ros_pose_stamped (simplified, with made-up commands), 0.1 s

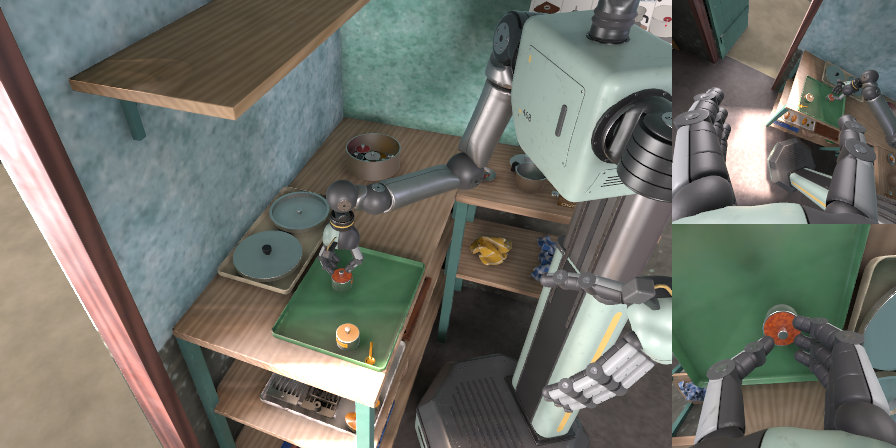R 506 -157 83, 4 -3 -100, 87 -49 5, 22, tips 0 -20 145, 23 19 146, 0 19 146, -23 19 146. L 331 449 526, 66 -40 -64, -30 -92 27, 126, tips 0 76 145, 23 -74 147, 0 -74 147, -23 -74 147. Base. Camera 637 773 1026, -10 -75 -65, -99 16 -4
right_pose: {position: {x: 0.5063, y: -0.1570, z: 0.0831}, orientation: {x: 0.863, y: 0.504, z: 0.012, w: 0.023}}
right_gripper: {position: 0.0221}
right_thumb: {thumb_x: 0.0000, thumb_y: -0.0204, thumb_z: 0.1449}
right_index: {index_x: 0.0230, index_y: 0.0187, index_z: 0.1465}
right_middle: {middle_x: 0.0000, middle_y: 0.0193, middle_z: 0.1464}
right_ring: {ring_x: -0.0230, ring_y: 0.0192, ring_z: 0.1464}
left_pose: {position: {x: 0.3314, y: 0.4488, z: 0.5256}, orientation: {x: 0.900, y: -0.086, z: 0.384, w: 0.187}}
left_gripper: {position: 0.1261}
left_thumb: {thumb_x: 0.0000, thumb_y: 0.0758, thumb_z: 0.1449}
left_index: {index_x: 0.0230, index_y: -0.0741, index_z: 0.1465}
left_middle: {middle_x: 0.0000, middle_y: -0.0741, middle_z: 0.1465}
left_ring: {ring_x: -0.0230, ring_y: -0.0741, ring_z: 0.1465}
base: {forward: 0.0000, left: 0.0000, turn_left: 0.000}

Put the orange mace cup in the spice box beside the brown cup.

right_pose: {position: {x: 0.5061, y: -0.1567, z: 0.0802}, orientation: {x: 0.862, y: 0.506, z: 0.011, w: 0.023}}
right_gripper: {position: 0.0228}
right_thumb: {thumb_x: 0.0000, thumb_y: -0.0206, thumb_z: 0.1449}
right_index: {index_x: 0.0230, index_y: 0.0184, index_z: 0.1464}
right_middle: {middle_x: 0.0000, middle_y: 0.0194, middle_z: 0.1463}
right_ring: {ring_x: -0.0230, ring_y: 0.0193, ring_z: 0.1463}
left_pose: {position: {x: 0.3313, y: 0.4488, z: 0.5256}, orientation: {x: 0.900, y: -0.086, z: 0.384, w: 0.187}}
base: {forward: 0.0000, left: 0.0002, turn_left: 0.000}
